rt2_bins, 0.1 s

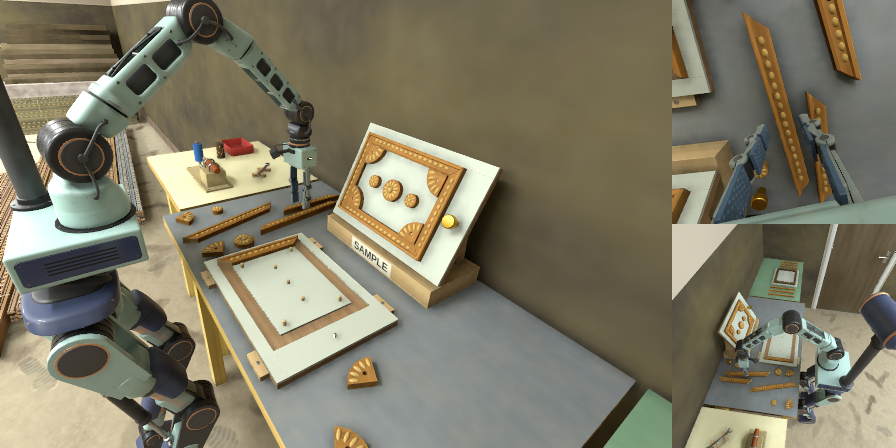R 576 89 52, 0 0 -100, -15 99 0, 47. Base. Camera 69 -837 558, 50 71 -49, 83 -56 4

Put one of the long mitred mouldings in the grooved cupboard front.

0 128 128 124 128 128 128 168 128 128 128
